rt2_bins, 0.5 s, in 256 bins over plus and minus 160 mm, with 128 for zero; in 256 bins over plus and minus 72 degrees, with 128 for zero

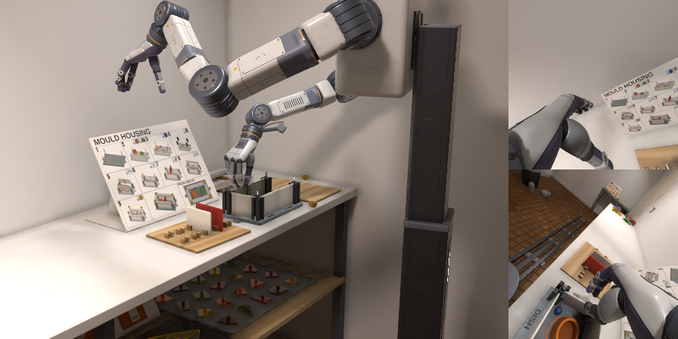R 460 -112 117, -2 3 -100, 26 96 2, 14, tips 15 32 124, 24 61 125, 6 61 125, -10 40 66, -21 40 59. L 671 100 427, 0 0 -100, -100 5 0, 96, tips 15 12 123, 21 -106 124, 4 -106 125, -13 -107 122, -28 -104 102. Base. Camera -283 1721 666, 35 -90 -25, -93 -36 0

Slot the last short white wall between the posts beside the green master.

0 128 128 128 128 128 128 216 128 128 128 128 128 128 128 128 128 128 128 128 128 128 128 128 128 128 128 128 128 0 128 128 128 128 128 128 128 128 128 128 128 128 128 128 128 128 128 128
